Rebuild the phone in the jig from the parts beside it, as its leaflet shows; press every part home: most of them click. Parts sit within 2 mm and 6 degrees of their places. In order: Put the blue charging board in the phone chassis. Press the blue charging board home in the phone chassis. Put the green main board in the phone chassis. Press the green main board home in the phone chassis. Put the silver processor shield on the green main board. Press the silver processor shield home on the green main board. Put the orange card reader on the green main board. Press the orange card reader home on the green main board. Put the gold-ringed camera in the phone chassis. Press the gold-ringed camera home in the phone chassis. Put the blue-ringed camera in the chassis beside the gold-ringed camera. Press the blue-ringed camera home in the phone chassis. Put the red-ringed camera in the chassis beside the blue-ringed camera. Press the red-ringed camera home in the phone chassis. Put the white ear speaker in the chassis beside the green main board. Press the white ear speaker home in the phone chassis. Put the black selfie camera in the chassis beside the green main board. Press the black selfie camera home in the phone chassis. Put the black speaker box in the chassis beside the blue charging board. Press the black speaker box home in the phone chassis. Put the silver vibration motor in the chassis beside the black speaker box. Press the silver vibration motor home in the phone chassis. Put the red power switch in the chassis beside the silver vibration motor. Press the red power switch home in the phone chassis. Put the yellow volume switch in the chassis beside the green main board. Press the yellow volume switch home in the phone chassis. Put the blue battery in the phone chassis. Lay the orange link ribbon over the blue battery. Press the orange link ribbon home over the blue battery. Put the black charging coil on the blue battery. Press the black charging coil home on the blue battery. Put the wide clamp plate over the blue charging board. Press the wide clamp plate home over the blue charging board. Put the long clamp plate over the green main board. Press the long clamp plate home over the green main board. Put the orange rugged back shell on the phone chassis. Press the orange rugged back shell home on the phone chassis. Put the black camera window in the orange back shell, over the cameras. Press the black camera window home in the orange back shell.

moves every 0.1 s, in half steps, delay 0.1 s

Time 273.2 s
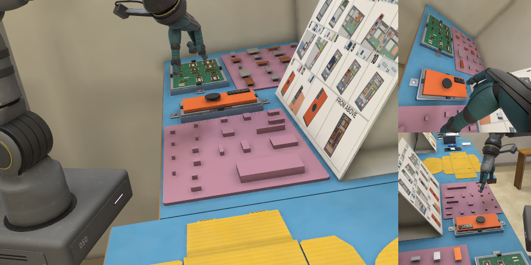C523 R488551465501600501558499581061t512490603i512589604m505537562e398508450

hold
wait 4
R503500499
R504500498
hold
hold
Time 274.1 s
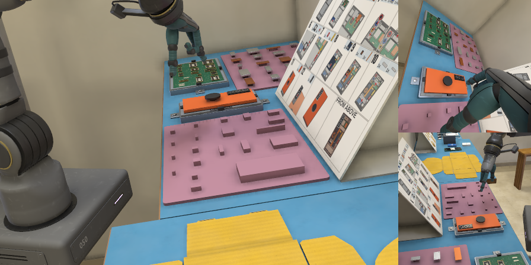C523 R487552464500600500560500580061t512490603i512589604m505537562e396508450

hold
hold
hold
hold
hold
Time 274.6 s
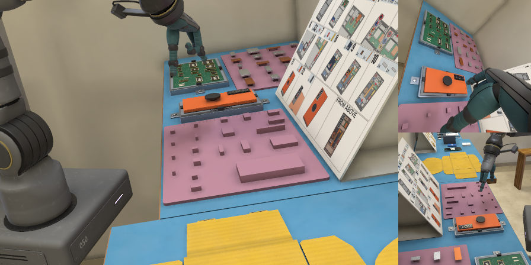C523 R487552464500600500560500580061t512490603i512589604m505537562e396508450

hold
hold
hold
hold
hold
